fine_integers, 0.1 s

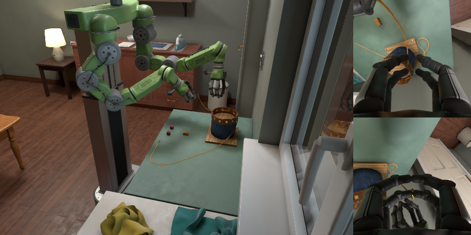R 409 128 973, 44 56 -71, -49 81 33, 0, tips 18 -8 130, 18 6 130, -18 8 130, -18 -7 131. L 551 147 1001, 8 -22 -97, 30 94 -19, 14, tips 19 15 147, 18 -15 147, -18 -15 147, -18 15 146. Base. Camera 818 -1249 1638, -30 82 -49, 94 35 0
40908,12761,97271,-5048,24090,6540,0,1843,-787,12980,1842,563,12984,-1842,812,13026,-1842,-717,13058,55092,14705,100131,4366,29778,-3163,1407,1855,1533,14699,1842,-1473,14653,-1842,-1519,14685,-1842,1527,14648,0,0,0

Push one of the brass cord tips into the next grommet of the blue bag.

42178,11416,97377,-8078,23132,3916,27,1843,-758,12896,1842,480,12884,-1842,611,12867,-1842,-477,12916,53828,15496,99852,6805,28919,-3527,1436,1860,1535,14702,1842,-1454,14628,-1842,-1488,14674,-1842,1602,14702,0,5,2
